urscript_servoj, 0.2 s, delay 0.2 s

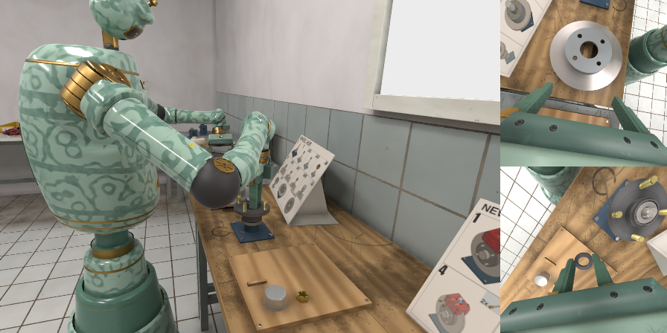R joints 57 38 -59 113 113 -133 -34, 419 -177 157, 0 0 -100, 56 83 -1, 33. L joints 31 66 -29 90 127 -99 -50, 428 388 136, 1 -48 -88, -100 -1 -1, 110. Torso joints 370. Base. Camera 190 -911 479, 27 92 -27, 96 -27 2
servoj([0.9933, 0.6691, -1.0322, 1.9678, 1.9688, -2.3143, -0.5967]) # right
rq_move(180) # right
servoj([0.5383, 1.1479, -0.5141, 1.5741, 2.2082, -1.7201, -0.8688]) # left
rq_move(0) # left
set_torso([0.370])
set_base([0.000, 0.000, 0.0000])

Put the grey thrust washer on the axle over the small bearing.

servoj([1.0685, 0.3658, -1.1200, 1.7508, 1.9057, -2.3333, -0.4990]) # right
rq_move(205) # right
servoj([0.5367, 1.1465, -0.5139, 1.5721, 2.2070, -1.7186, -0.8713]) # left
set_torso([0.371])
set_base([0.000, 0.000, 0.0001])
